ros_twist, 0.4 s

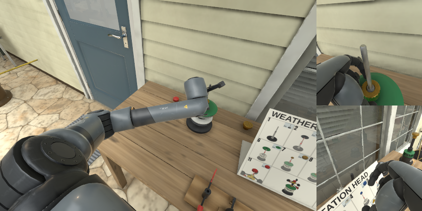R 595 -324 1082, 46 33 -82, 48 -87 -9, 25, tips 17 18 108, 26 74 109, 6 44 75, -13 40 67. L 670 171 915, 29 -38 -88, -72 -69 7, 28, tips 17 -16 108, 27 -77 109, 6 -44 75, -13 -40 67. Base. Head 36 44. Camera 117 48 1402, 58 42 -69, 58 -81 0

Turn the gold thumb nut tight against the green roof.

right_twist: {linear: {x: 0.000, y: 0.000, z: 0.000}, angular: {x: 0.00, y: 0.00, z: 0.00}}
right_gripper: {position: 0.025}
right_thumb: {thumb_x: 0.000, thumb_y: 0.000, thumb_z: 0.000}
right_index: {index_x: 0.000, index_y: 0.000, index_z: 0.000}
right_middle: {middle_x: 0.000, middle_y: 0.000, middle_z: 0.000}
right_ring: {ring_x: 0.000, ring_y: 0.000, ring_z: 0.000}
left_twist: {linear: {x: -0.003, y: -0.004, z: -0.001}, angular: {x: -0.01, y: 0.01, z: 1.40}}
left_gripper: {position: 0.028}
left_thumb: {thumb_x: 0.000, thumb_y: 0.000, thumb_z: 0.000}
left_index: {index_x: 0.000, index_y: 0.000, index_z: 0.000}
left_middle: {middle_x: 0.000, middle_y: 0.000, middle_z: 0.000}
left_ring: {ring_x: 0.000, ring_y: 0.000, ring_z: 0.000}
cmd_vel: {linear: {x: 0.000, y: 0.000}, angular: {z: 0.000}}
head: {pan: 0.00, tilt: 0.00}
